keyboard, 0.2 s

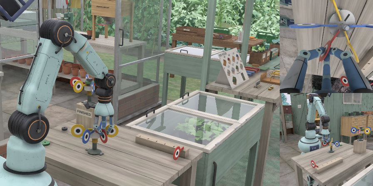R -136 720 1702, 0 100 -4, 80 2 60, 3, tips 0 -12 147, 7 5 146, -7 5 146. Base. Camera 852, 1 29 96, 100 -5 0

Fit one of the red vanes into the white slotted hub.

> z11 thumb 0 -6 -1 index 6 3 0 middle -5 3 0
